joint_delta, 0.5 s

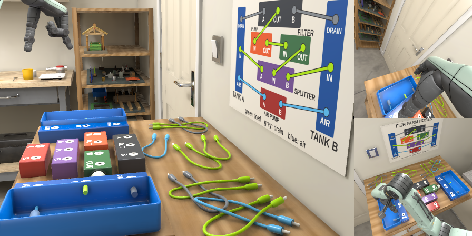R joints -6 46 107 -4 -115 3, 708 77 294, 1 0 -100, 100 0 1, 81, tips 20 -13 147, 20 121 150, 8 53 90, -13 48 80. Torso joints 699. Base. Camera 137 -1003 371, 69 67 -25, 70 -72 0

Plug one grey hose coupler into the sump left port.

R504500498504501500500t500500500i500504498m500500501r500500501 B581492392
